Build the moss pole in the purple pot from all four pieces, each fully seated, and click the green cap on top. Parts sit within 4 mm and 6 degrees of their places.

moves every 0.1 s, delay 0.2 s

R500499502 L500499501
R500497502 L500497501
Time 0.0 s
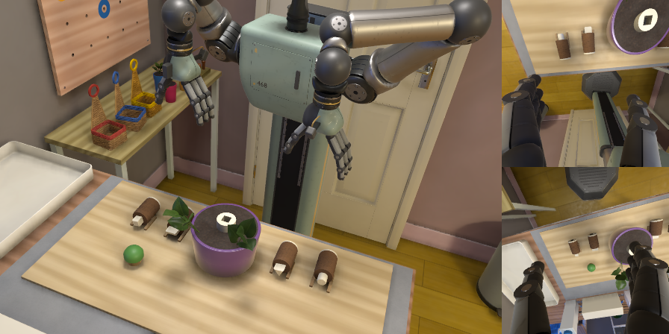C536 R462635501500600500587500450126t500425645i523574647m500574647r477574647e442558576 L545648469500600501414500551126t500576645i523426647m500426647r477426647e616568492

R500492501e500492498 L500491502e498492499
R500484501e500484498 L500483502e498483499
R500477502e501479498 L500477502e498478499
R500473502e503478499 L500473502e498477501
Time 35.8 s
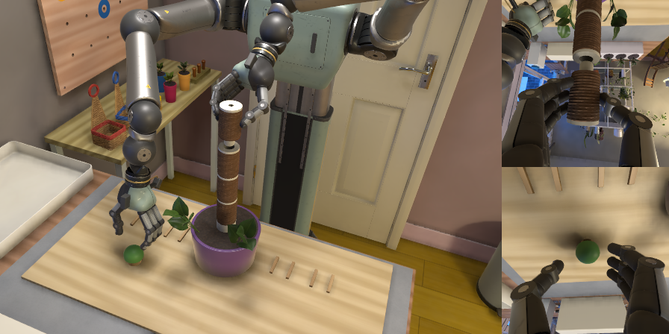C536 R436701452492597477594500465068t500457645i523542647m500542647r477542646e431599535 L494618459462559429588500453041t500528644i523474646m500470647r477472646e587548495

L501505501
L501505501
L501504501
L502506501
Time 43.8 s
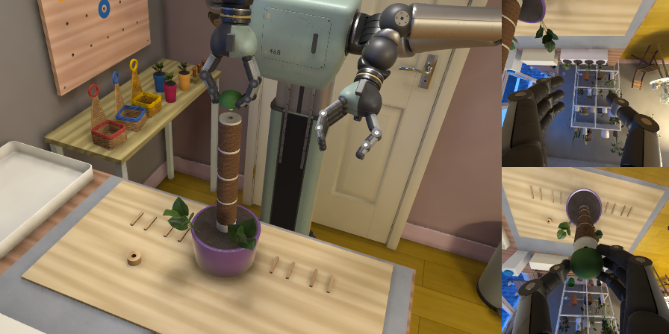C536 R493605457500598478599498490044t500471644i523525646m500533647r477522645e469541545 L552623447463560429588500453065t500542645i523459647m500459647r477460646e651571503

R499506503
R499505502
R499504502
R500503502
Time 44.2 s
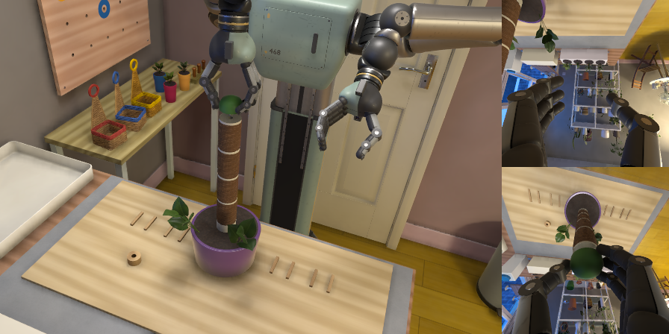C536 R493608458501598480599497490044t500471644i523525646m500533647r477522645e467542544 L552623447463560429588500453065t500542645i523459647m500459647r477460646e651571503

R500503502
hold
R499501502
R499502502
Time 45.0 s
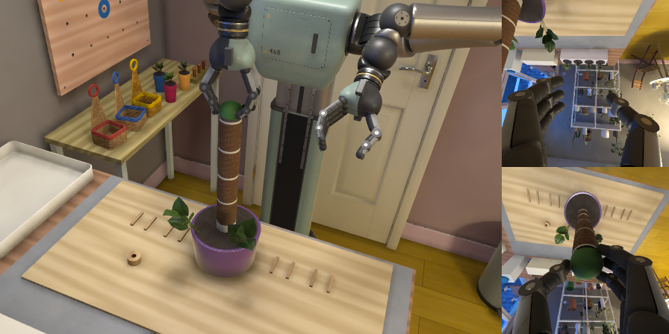C536 R493611458501598480599497490044t500471644i523525646m500533647r477522645e465543544 L552623447463560429588500453065t500542645i523459647m500459647r477460646e651571503

R499503502
hold
hold
R500499502t500521493i500491498m500481495
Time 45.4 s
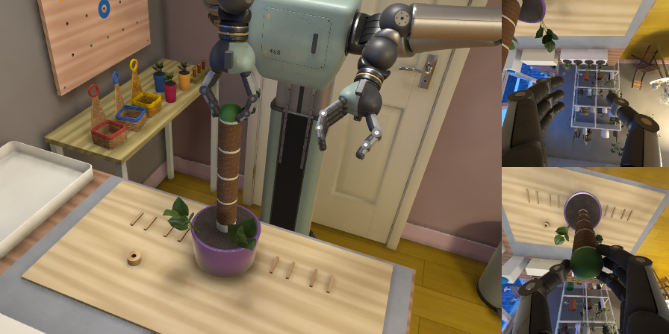C536 R493612458501598480599497490044t500471644i523525646m500533647r477522645e465544544 L552623447463560429588500453065t500542645i523459647m500459647r477460646e651571503

Rt500510498i500496499m500491498r500497499
Rt500499500i500501500m500500501r500501500
Rm500501500
Ri500501500r500501500
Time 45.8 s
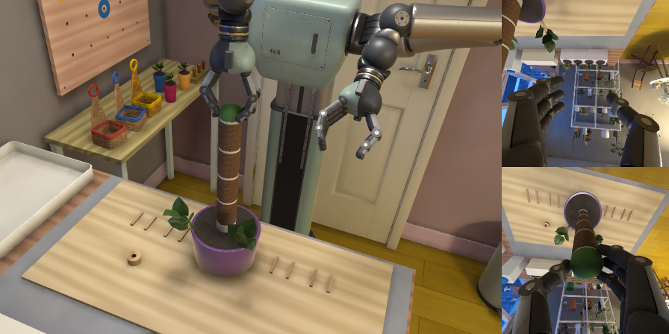C536 R493612458501598480599497490047t500469645i523526646m500534647r477523645e465543544 L552623447463560429588500453065t500542645i523459647m500459647r477460646e651571503

Rt500499500i500501500m500501500r500501500
Rt500499500i500502500m500501500r500502500
Rt500494500i500507500m500505500r500508501
Rt500491500i500512500m500507500r500515501
Rt500492500i500509500m500506499r500512501
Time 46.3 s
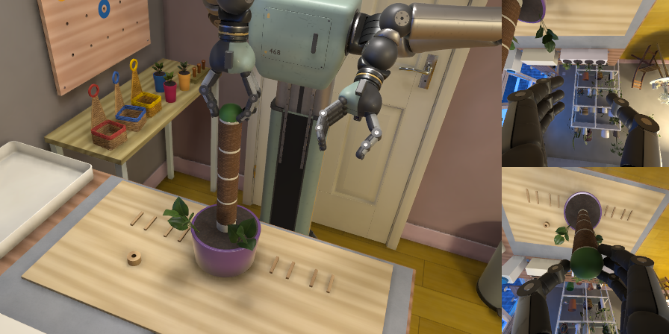C536 R493612458501598480599497490051t500467645i523529646m500536647r477525645e465544544 L552623447463560429588500453065t500542645i523459647m500459647r477460646e651571503

R499495502t500496500m500502499
R500489502m500499499
R500484503m500498500
R501482503m500497500
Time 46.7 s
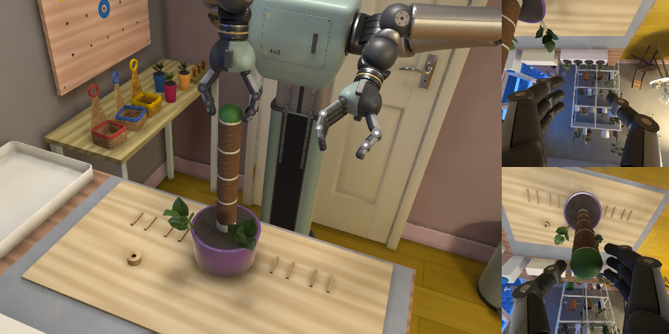C536 R494610458501598480599497490062t500461645i523537646m500540646r477537646e466543544 L552623447463560429588500453065t500542645i523459647m500459647r477460646e651571503

R501485503
R501490502
hold
hold
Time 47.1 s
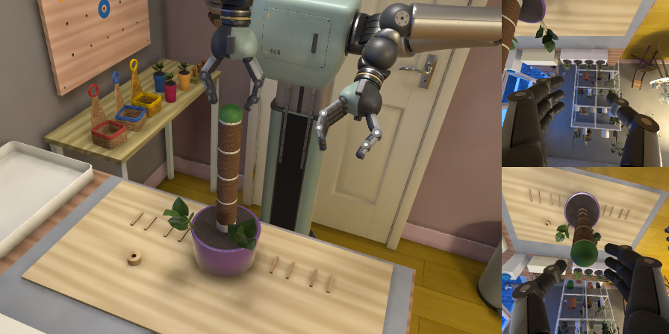C536 R494604458501598480599497490059t500461645i523537646m500538646r477537646e469541545 L552623447463560429588500453065t500542645i523459647m500459647r477460646e651571503

hold
hold
R500499502t500502500i500499500m500498500r500498500
Rt500505500i500495500m500495500r500495500
Rt500508500i500492500m500492500r500492500
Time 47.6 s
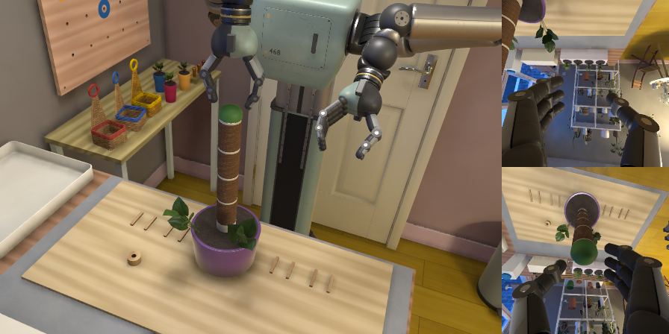C536 R494604458501598480599497490059t500461645i523537646m500538646r477537646e469541545 L552623447463560429588500453065t500542645i523459647m500459647r477460646e651571503

Rt500511500i500489500m500489500r500489500
Rt500512500i500488500m500488500r500488500
Rt500512500i500489500m500488500r500488500
Rt500503500i500499500m500499500r500499500
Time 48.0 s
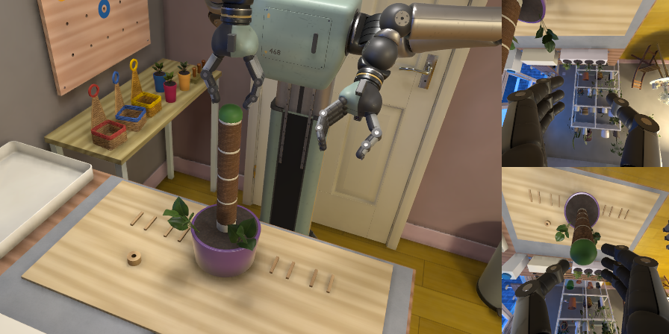C536 R494604458501598480599497490043t500469645i523529646m500529646r477529646e469541545 L552623447463560429588500453065t500542645i523459647m500459647r477460646e651571503

Rt500510497i500495499m500495499r500495499
Rt500501500i500499500m500498500r500498500
Ri500500501m500499500r500499500
Rt500508498i500496499m500496499r500496499
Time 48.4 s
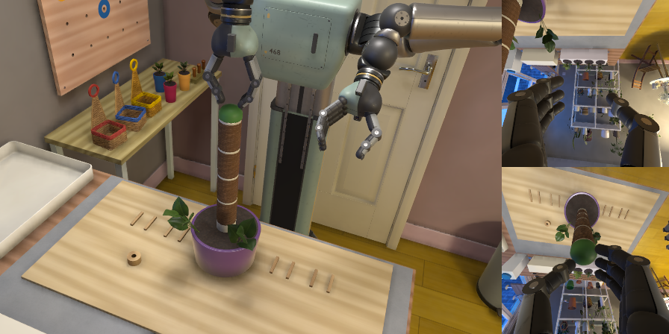C536 R494604458501598480599497490027t500478644i523522646m500522646r477522646e469541545 L552623447463560429588500453065t500542645i523459647m500459647r477460646e651571503

Rt500499501i500499500m500499500r500499500
Rt500500501i500499500m500500501r500500501
Rt500506498i500496499m500496499r500496499
Rt500499501i500500501m500500501r500500501
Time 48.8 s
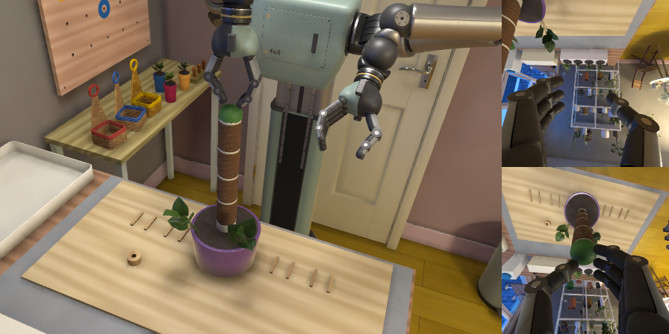C536 R494604458501598480599497490022t500480644i523520646m500520646r477519646e469541545 L552623447463560429588500453065t500542645i523459647m500459647r477460646e651571503

R499500502t500502500i500499500m500499500r500499500
R499502502t500497502i500500501r500501501
R499504502t500498501
R499506502
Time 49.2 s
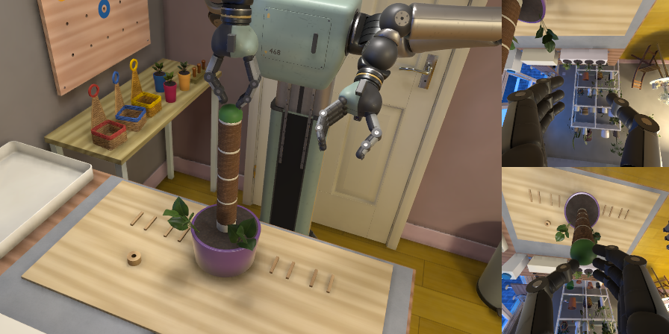C536 R494604458501598480599497490020t500481644i523519646m500519647r477518647e469541545 L552623447463560429588500453065t500542645i523459647m500459647r477460646e651571503

R499508502
R499508502
R500510502
R500512502 L499499501
